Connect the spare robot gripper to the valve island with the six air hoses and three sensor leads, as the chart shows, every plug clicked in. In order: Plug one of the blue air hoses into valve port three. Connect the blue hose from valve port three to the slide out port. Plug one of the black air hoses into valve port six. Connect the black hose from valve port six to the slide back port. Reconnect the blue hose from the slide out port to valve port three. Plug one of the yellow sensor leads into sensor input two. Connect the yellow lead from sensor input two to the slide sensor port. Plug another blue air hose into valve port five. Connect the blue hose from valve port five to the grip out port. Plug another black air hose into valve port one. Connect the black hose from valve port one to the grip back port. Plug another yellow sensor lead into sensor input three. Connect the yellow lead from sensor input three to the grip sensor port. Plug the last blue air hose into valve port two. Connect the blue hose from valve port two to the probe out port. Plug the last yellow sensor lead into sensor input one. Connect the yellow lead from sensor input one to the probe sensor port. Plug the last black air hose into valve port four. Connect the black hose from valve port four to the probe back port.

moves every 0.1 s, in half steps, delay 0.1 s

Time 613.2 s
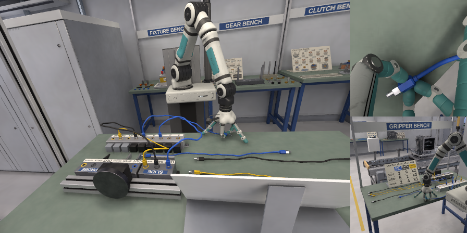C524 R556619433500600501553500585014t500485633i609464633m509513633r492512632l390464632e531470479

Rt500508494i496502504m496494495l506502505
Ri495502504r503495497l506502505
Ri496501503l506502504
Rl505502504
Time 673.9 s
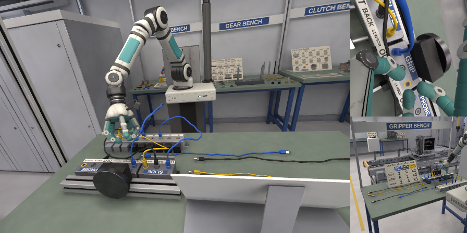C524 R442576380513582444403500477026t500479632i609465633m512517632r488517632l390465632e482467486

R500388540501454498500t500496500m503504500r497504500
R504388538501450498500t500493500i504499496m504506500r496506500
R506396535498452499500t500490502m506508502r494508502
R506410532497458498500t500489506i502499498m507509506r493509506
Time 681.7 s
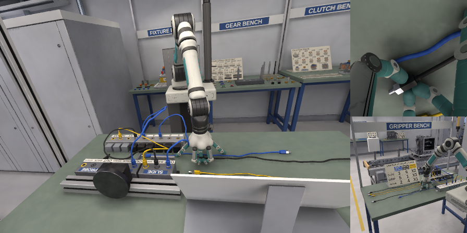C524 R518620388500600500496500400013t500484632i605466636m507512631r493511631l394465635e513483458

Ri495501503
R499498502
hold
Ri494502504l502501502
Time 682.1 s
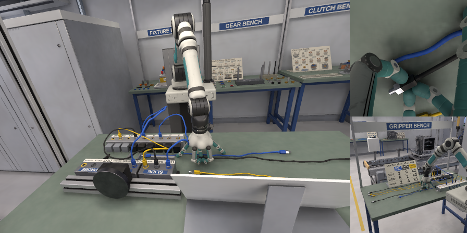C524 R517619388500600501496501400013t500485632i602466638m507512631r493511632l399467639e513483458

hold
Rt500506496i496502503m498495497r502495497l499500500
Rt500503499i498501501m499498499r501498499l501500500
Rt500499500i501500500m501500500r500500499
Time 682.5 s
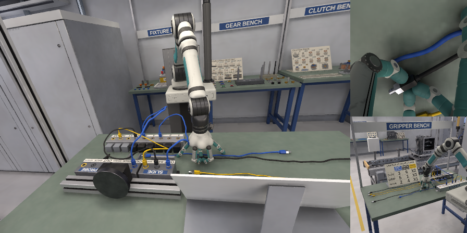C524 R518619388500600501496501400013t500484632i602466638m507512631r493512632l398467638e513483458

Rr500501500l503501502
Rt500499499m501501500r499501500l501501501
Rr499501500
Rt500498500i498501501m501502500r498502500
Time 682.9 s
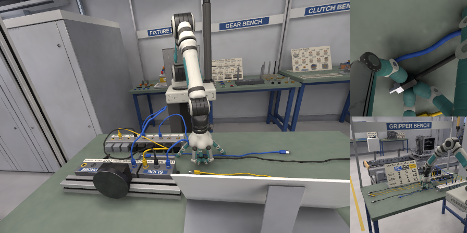C524 R517619388500600501496501400016t500483632i603466637m508513632r492513632l397466638e513483458

Rt500498500i497501501l502501502
Rt500499500i499500500
hold
Ri498500501l503501502
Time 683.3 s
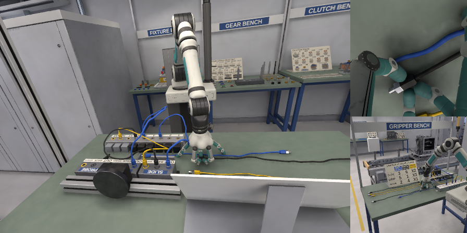C524 R518619388500600501496501400019t500481632i603466637m509514632r491514632l397467638e513483458

R500502503l503501502
R502504501i509497493m501499501r499499501l495498496
R502504501t500504501i510497492m499496501r501496501l490497491
Rr502496501
Rt500500501m500499500r503496500
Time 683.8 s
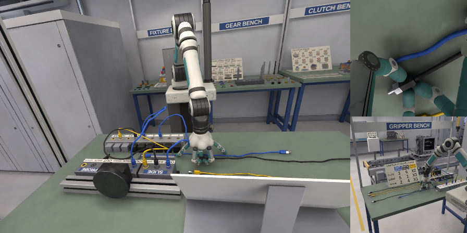C524 R518620388500600501496501400017t500483633i611463631m509513633r491513633l392465634e513483458

Rt500503498i501500500m499497498r502498498
Rt500507495i496502504m497494496r504495495l498499498
Rt500510493i494502505m495492494r505493493l502500501
Ri492503507l504501504
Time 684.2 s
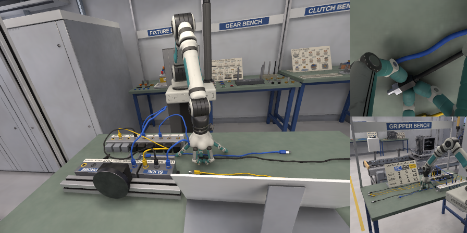C524 R518620388500600500496500400014t500484633i610464632m508512632r492512633l392465634e513483458

Ri494502505r504493495l505502504
R499500502i495502504l505502504
Ri495502504l506502504
Rt500509494r504493495
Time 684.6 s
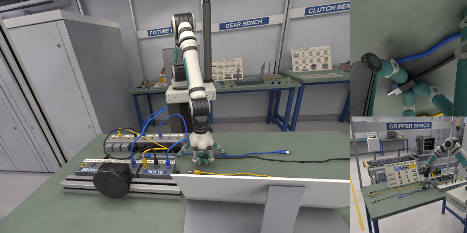C524 R518620388500600501496501400013t500484633i605466636m508511632r493511632l395466636e513483458

R499496502t500512492m494491493r505491493
R503490502t500512491l506502504
R512484507i496501503l506502504
R522476514498504499500i497501502l507502504
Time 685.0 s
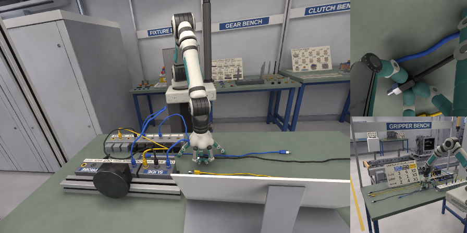C524 R519619389500600501496501400012t500484633i602467639m507511632r493511632l399467639e513482459

R538472526498508499500l507502504
R551476539500512500500l506502503
R554482551498512499500i499500501l506502503
R549486562500512497500
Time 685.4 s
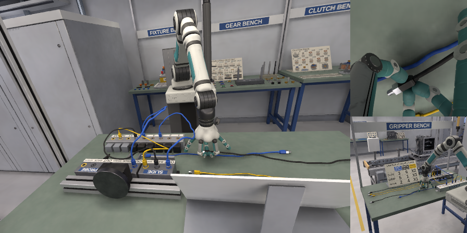C524 R528614395500600500489500401012t500484633i599468640m507511632r493511632l407470643e518476465

R533486573500510493500
R520488580498506489500
R507488583498502486500i501500499
R498488586499500484500
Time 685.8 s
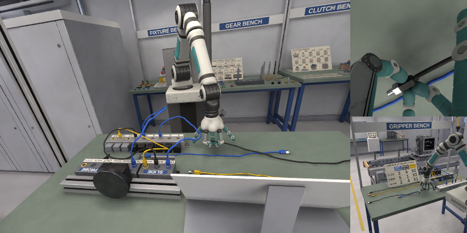C524 R535612410506600498483499401012t500484633i598468641m507511632r493511632l410471645e518469476

R484488581499500484500i500500499
R470488573499500484500i497501502
R454488558499500484500i495501503
R441490541498500486500i495502503
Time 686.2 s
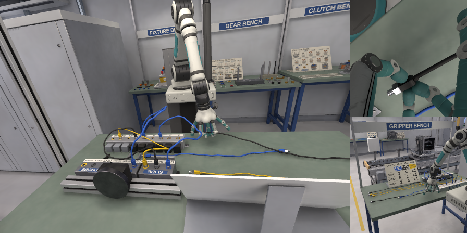C524 R531609426517599497483500401012t500484633i597468641m507511632r493511632l410471645e512463486

R440492517498500489500i498501501m496491494
R445496496i498501501
R453502482500500497500
R460504477
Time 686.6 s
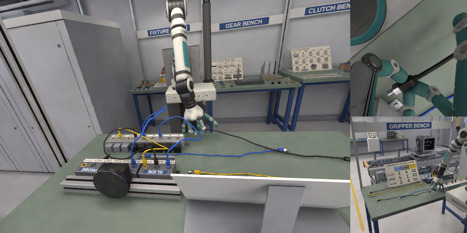C524 R519608428524597496483500401012t500484633i593470644m507511632r493511632l410471645e506463487

R471502478t500512490i498500501
R481500486
R489500494t500512491m494491493r506491493
hold
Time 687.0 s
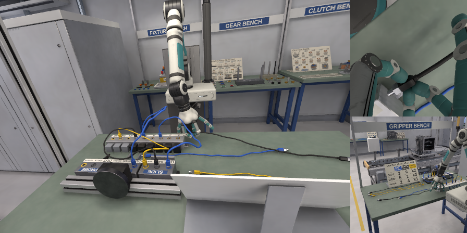C524 R514609424524597496483500401012t500484633i592470644m507511632r493511632l410471645e505464484

hold
hold
hold
hold
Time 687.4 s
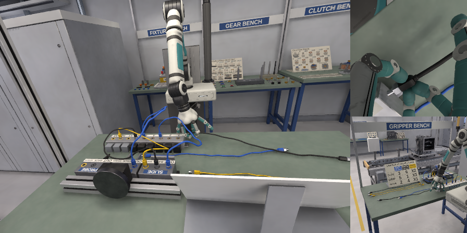C524 R514609424524597496483500401012t500484633i592470644m507511632r493511632l410471645e505464484

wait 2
R496506502
R492512504
R484510505
R478502506
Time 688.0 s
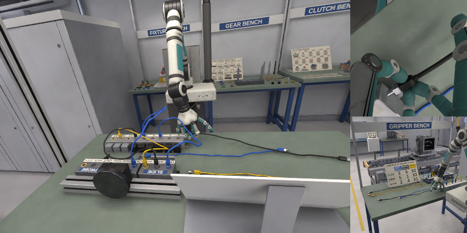C524 R512611425524597496483500401012t500484633i592470644m507511632r493511632l410471645e504465482

R482498504
R489494502
R493490500
R493488500
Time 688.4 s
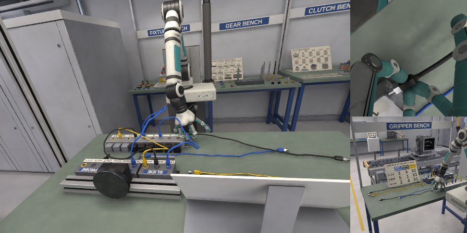C524 R511611425524597496483500401011t500484633i592470644m507511632r493510632l410471645e503464483

R490486500
R490486500
R493488500
hold
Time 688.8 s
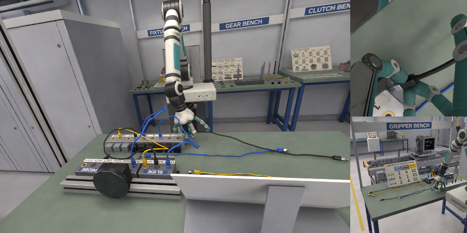C524 R510608425524597496483500401011t500484633i592470644m507511632r494511633l410471645e503464485

R494496501
hold
hold
R495496506
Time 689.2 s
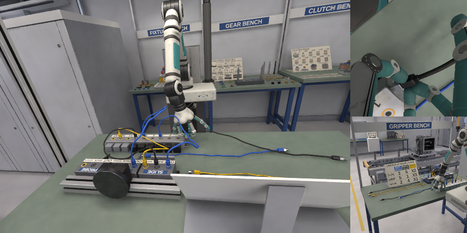C524 R510608425524597496483500401011t500485633i592470644m507511632r495511633l410471645e503464485

R494494511m495491493r503490491
R493492512
R493492510
R494492505
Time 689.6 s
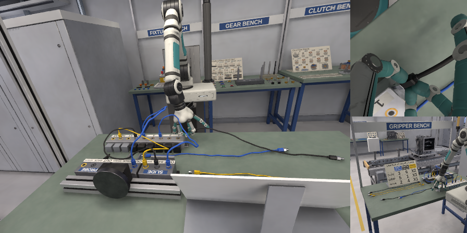C524 R509607426524597496483500401011t500485633i592470644m508510631r496512633l410471645e503463486

hold
Rm494493494r501487490
hold
R495496504
R492494507
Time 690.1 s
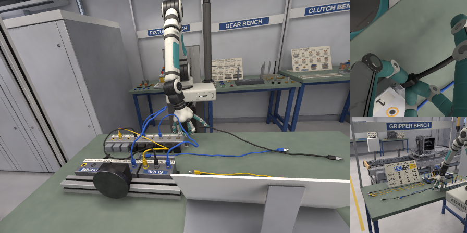C524 R509607426524597496483500401011t500485633i592470644m508510631r496512633l410471645e503463487

R490490510
R487490510m494494495r499486490
R488492509
R491494506
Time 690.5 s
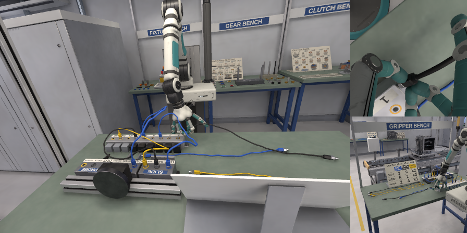C524 R508605428524597496483500401011t500484634i592470644m508510631r495510632l410471645e502462489

hold
hold
Rr503491493
hold
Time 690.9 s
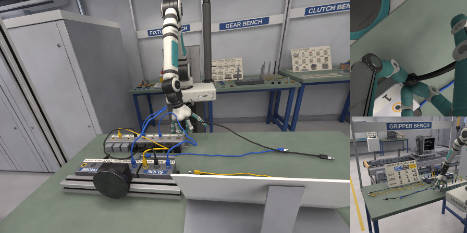C524 R507605428524597496483500401011t500484634i592470644m506510632r491507631l410471645e502462489

hold
R506498505t500513489r505493494
R518500509502500504500t500512490m497494496r505494495
R539508512504500515500t500508493i499501500m499496498r504497497l502501501
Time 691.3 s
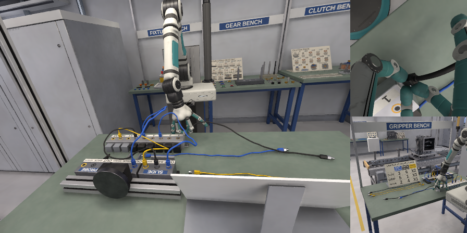C524 R509605428522597496483500401011t500484634i592470644m506511632r491507631l410471645e503462489

R556518512503500525500l501500501
R557528511503500530500t500508494i499501500m498495496r505497497l501500500
R546534509502500527500i498500501r504497498
R524528505502500517500m497495496
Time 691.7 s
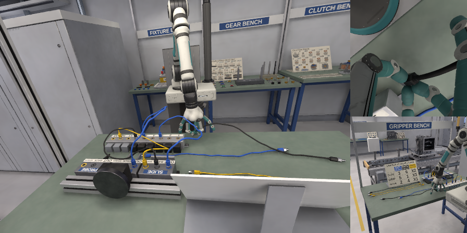C524 R520612431501600500484500401011t500485633i589471645m507511633r493509631l412471645e512463486

R508518503l499500500
R499508502
hold
hold
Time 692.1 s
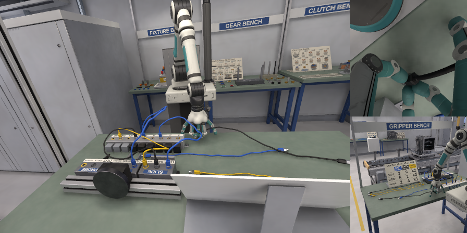C524 R521614431500600500483500401011t500485633i589471646m507511633r493509632l411471645e514464483

R503500500t500507495m497495496
R506504499t500506496m497496497r502497498
R507508498t500505496i501500499m498496497r502498498
R504512498i502500499l499500499
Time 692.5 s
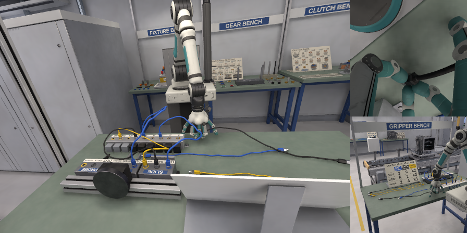C524 R522615430500600500483500401011t500485634i589471646m507511633r493509632l411471645e514465482

R504512498t500505497i503499498m498497497r502498499l497499498
R503514500i504499498r501499500l496499498
R503514500i505499498m498497497l495498498
R503514500t500505496i504499498l496499498
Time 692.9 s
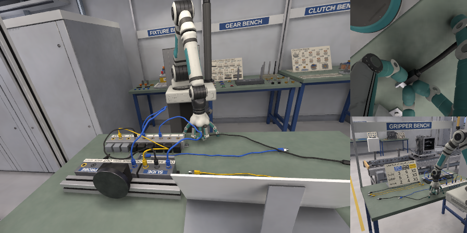C524 R523618429500600500483500401010t500484635i593470643m508511633r495507628l407470643e515467479

R503512500t500502496i505499497m500500498r497503504l495498497
Rt500497497i509497494m504505499r493509505l495499497
Rt500493499i511497493m506508500r491513506l489496492
R498508503t500493500i514496489r491513507
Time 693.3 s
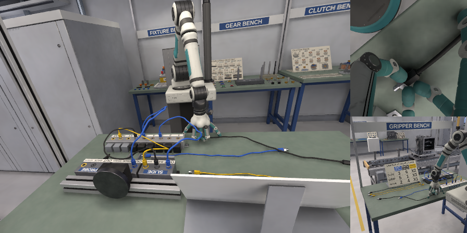C524 R524619429500600500483500401016t500481632i602467637m511514632r494509625l400467639e516467478

Rr490514509l487496490
Ri507498494r490512510l492498493
Rr496504503l495499496
Ri501499499r501499499
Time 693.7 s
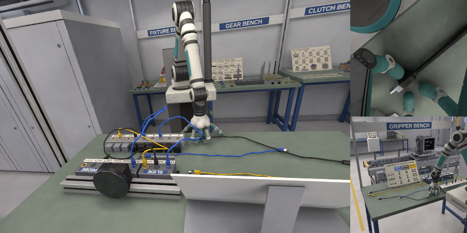C524 R523620429500600500483500401033t500476633i613464629m514518632r484522634l388464630e516468477

Rr502497498
hold
hold
R501498506500492500500
R503500510500482500500
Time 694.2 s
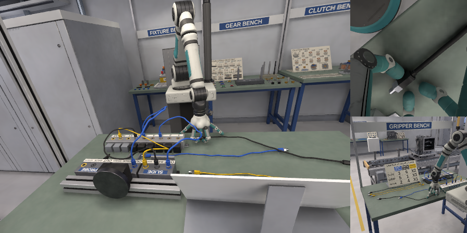C524 R523620429500600500484500401032t500476633i613463629m514519632r486519632l387464629e516468478

R504500511500480500500
R503500510500482500500
R501500506500488500500
R500500503
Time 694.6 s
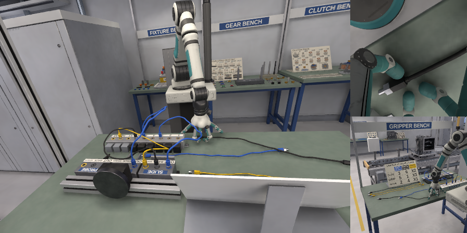C524 R524620431500600500498500400031t500476633i613463629m514519632r486519632l387464629e516467478

hold
hold
Rt500502500m499499500r501499500
Rt500505500m497496500r503496500
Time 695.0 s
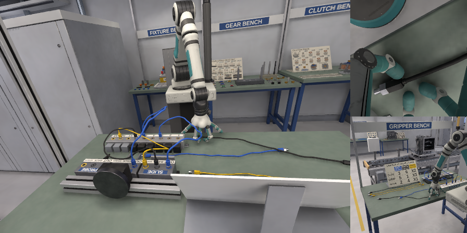C524 R525620431500600500498500400031t500476633i613463629m513518632r486519632l387464629e516467478

hold
Rt500505500m497496500r503496500
Rt500505500m497496500r503496500
Rt500505500m497496500r503496500
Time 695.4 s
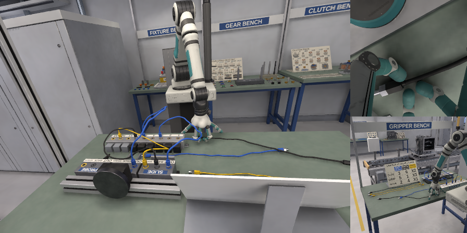C524 R525620431500600500498500400019t500483633i613463629m510514633r490515633l387464629e516467478

Rt500505500m497496500r503496500
Rt500505500m497496500r503496500
Rt500505500m497496500r503496500
Rt500505500m497496500r503496500
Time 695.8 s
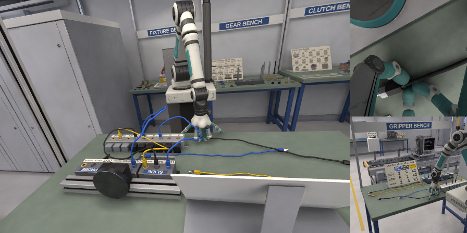C524 R525620431500600500498500400008t500489633i613463629m507510633r493510633l387464629e516467478

R498500503t500506499m496495499r503495499
Rt500501499m499499499r504495500
Rr504494501
Rr505493500
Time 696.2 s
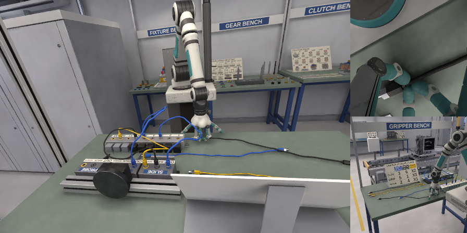C524 R525620431500600500498500400005t500489634i613463629m507510634r495507634l387464629e516467478

Rt500503498m498498498r501498498
Rt500507495i498501502m496495496r503497495l501500501
Rt500510493i495502504m494493494r504495493l504501504
Rt500511492i494502505m494492493r506492492l506502505
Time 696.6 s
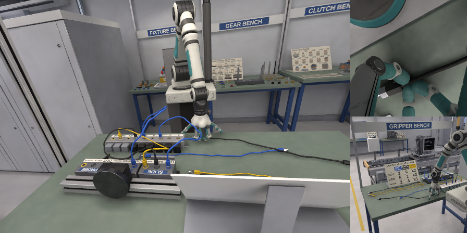C524 R524620431500600500498500400004t500489634i611464631m507509634r496506634l388464630e516467478

Ri494502505l507502506
Ri494502505l506502505
Ri494502505l506502505
Ri494502504l506502505
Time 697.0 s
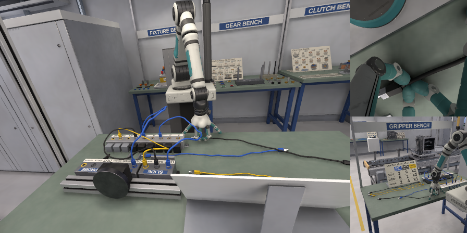C524 R524620431500600500498500400004t500489634i606466635m507508633r496506634l394466635e516467478

Ri494502504
Ri494502504l506502504
Ri496501503
Rt500507493m495495494r503495494l503501502
